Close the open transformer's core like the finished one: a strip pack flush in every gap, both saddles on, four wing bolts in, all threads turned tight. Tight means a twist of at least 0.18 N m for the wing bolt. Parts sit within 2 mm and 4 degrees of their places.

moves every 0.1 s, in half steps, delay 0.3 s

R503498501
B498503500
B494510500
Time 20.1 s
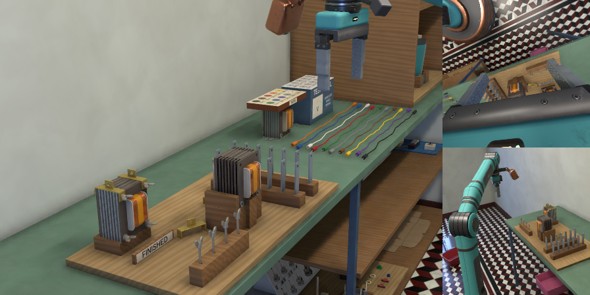C518 R553564532500600500436500423110

R503498498 B488520500
B482530501
B477539501
B473547501
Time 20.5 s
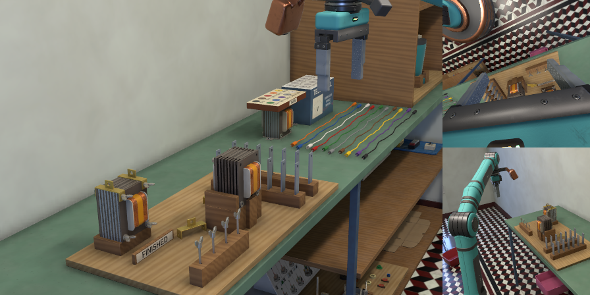C518 R553564528500600500436500423110

B469553500
B466557501
B465559501
B464560501
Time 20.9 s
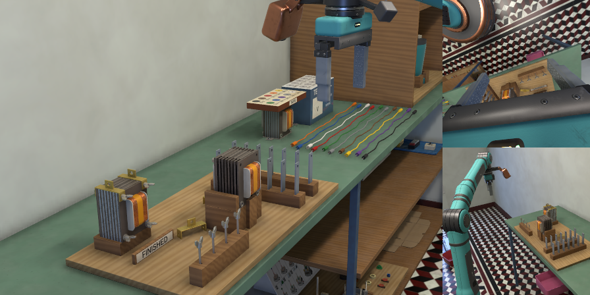C518 R550564509500600500436500423110

B465559501
B467556501
B470550501
B474544501
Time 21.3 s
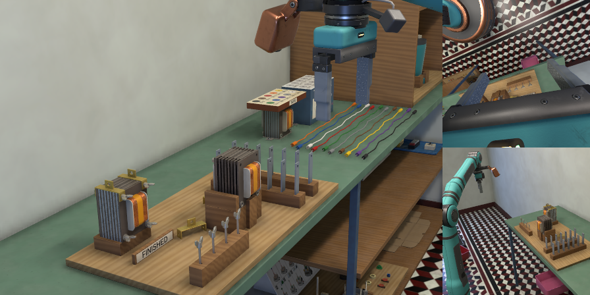C518 R545564481500600500436500423110

B479536501
B485527500
B490516500
hold
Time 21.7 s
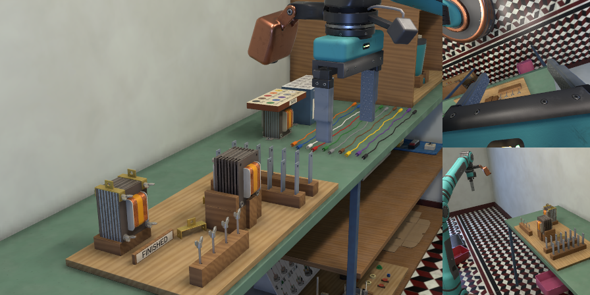C518 R542564457500600500436500423110

hold
hold
hold
hold
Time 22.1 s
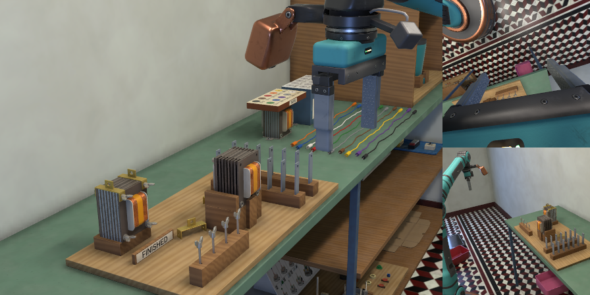C518 R541564450500600500436500423110

hold
hold
R503504522500506500460
R504512548500512500460
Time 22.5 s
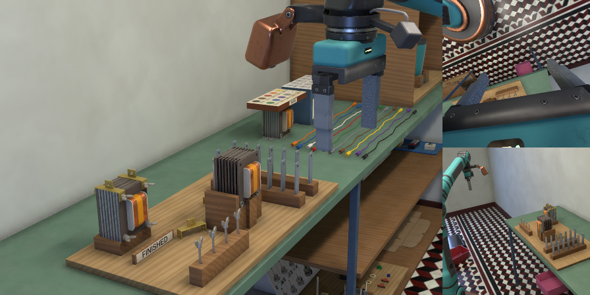C518 R541564450500600500436500423110

R505522589500522500460
R507530621500530500460
R508536647501536502469
R507542660501538502500
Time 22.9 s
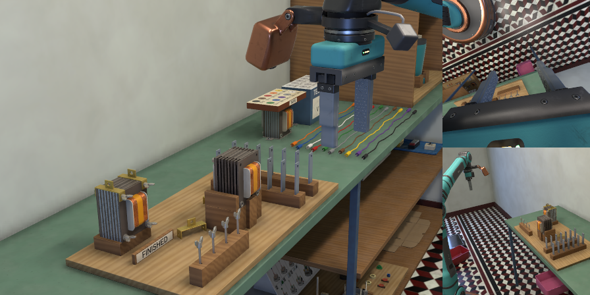C518 R541566454501600500434500425063

R507544667501540502500
R506546670501542502500
R506546672501542502500
R506546672503542501500
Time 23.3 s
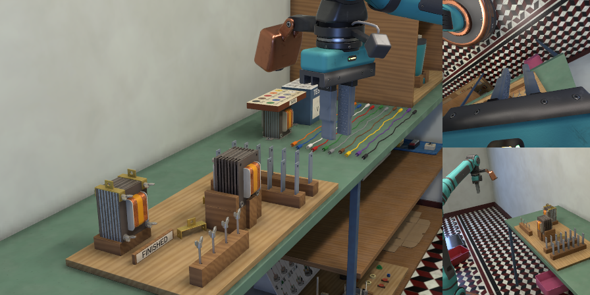C518 R541572476500600499421500438024

R506546672502542499500
R508546671502542499500
R506546672503542501500
R506546672503542501500
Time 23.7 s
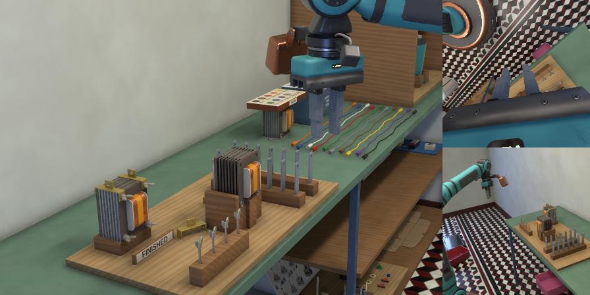C518 R542579502500600499410500457024

R506546672503542501500
R506546672503542501500
R506546672503542501500
R507546674503542501500
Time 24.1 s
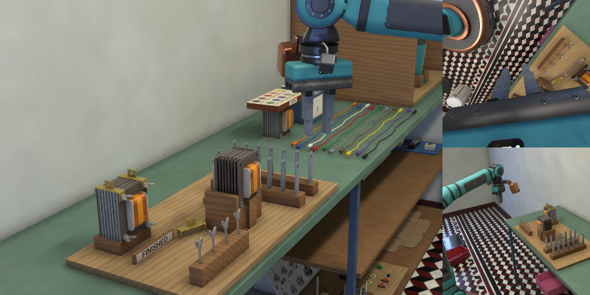C518 R542586528500600499402500479024

R507546674503542501500
R506546672502542499500
R504548674502542499500
R506546672502542499500
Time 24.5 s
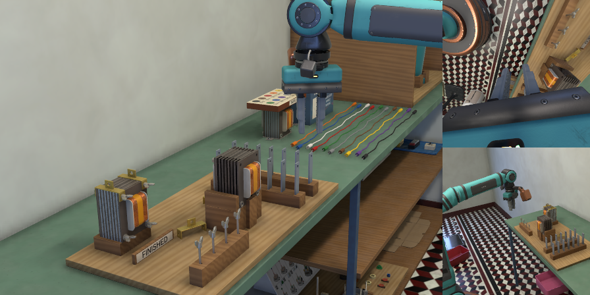C518 R543594554500600499400500501024

R504548674503542501500
R505548671503542501500
R505556664503540501500
R504568652502538499500
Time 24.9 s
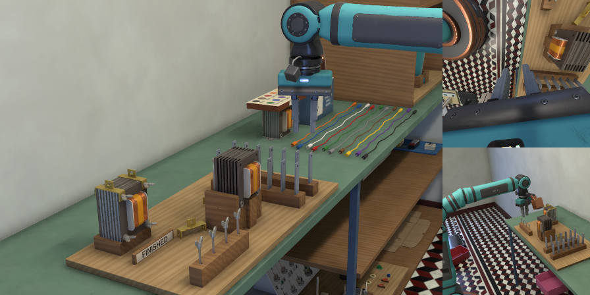C518 R543601581500600499403500523024

R505586625502530499500
R503602597502524499500
R503606561
R502600535501510502500
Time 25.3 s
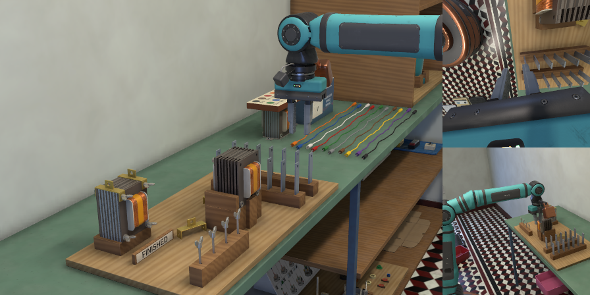C518 R544611606500600499410500543024

R501584516
R502566506
R501542502
hold
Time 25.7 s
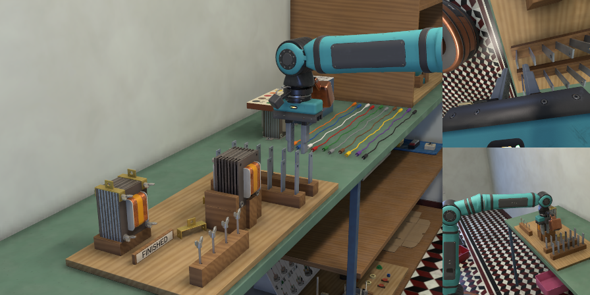C518 R544627616500600499414500551024

hold
hold
hold
hold
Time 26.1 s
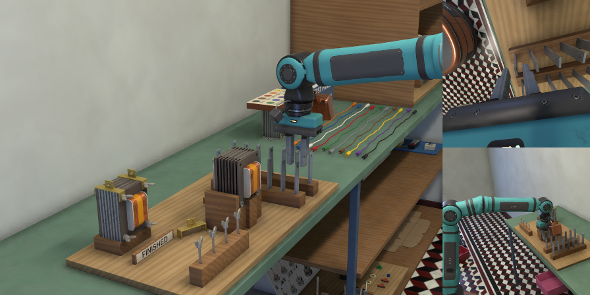C518 R544634616499600500414500551024

hold
R502496496
hold
hold
R502496499500500500476
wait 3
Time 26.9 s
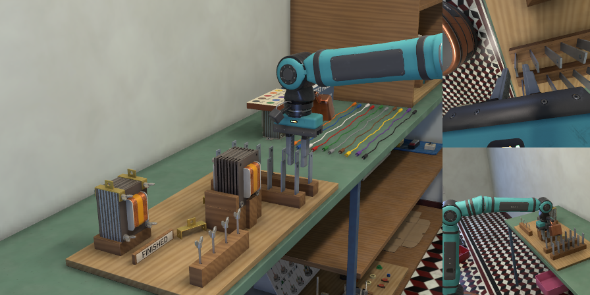C518 R544634616499600500414500551024

R501482497
R501458497
R501420497
R501380497
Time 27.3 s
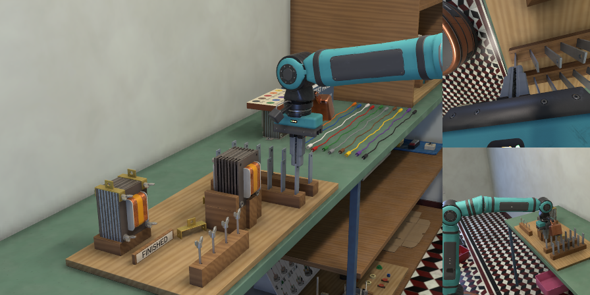C518 R544634616499600500414500551003

R494348495
R485324488
R466320475
R441326460
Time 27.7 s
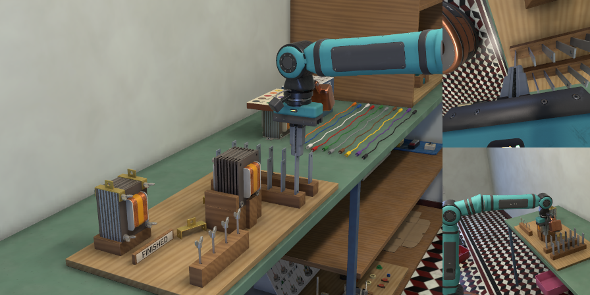C518 R544625616499600500414500551003

R411358440496500501500
R380402419494498502500
R373452417492498503500
R394494429
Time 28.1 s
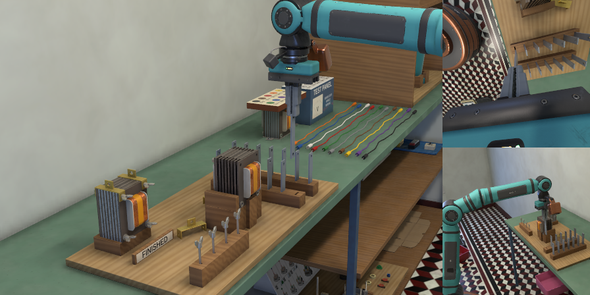C518 R538595612499600500414499551003

R429514452495500503500
R462516473
hold
hold
